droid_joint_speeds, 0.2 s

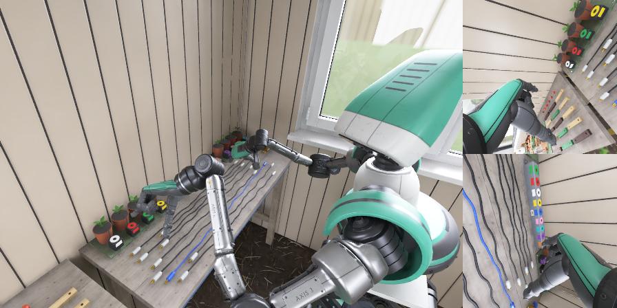R joints 55 24 -37 104 8 -101 -4, 593 -194 129, 11 -61 -78, 92 35 -14, 72, tips 15 -12 123, 15 106 124, 6 43 74, -10 40 66, -22 39 60. L joints 60 52 -27 114 21 -104 6, 553 385 251, 5 64 -77, -100 1 -5, 72, tips 15 12 123, 15 -106 124, 6 -43 74, -10 -40 66, -21 -39 60. Torso joints 194. Base. Camera 144 680 734, 44 -75 -50, -85 -52 3

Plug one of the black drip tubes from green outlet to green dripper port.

[0.01, 0.03, 0.05, -0.17, 0.03, 0.11, -0.03, 0.31, 0.001, 0.021, 0.007, -0.001, -0.023, 0.005, 0.000, 0.000, 0.000, 0.000, 0.000, 0.000, 0.000, 0.000, 0.000, -0.04, -0.09, -0.12, -0.18, -0.08, 0.17, -0.03, 0.31, 0.000, -0.021, 0.007, -0.001, 0.023, 0.005, 0.000, 0.000, 0.000, 0.000, 0.000, 0.000, 0.000, 0.000, 0.000, 0.000, 0.000, 0.000, 0.00]
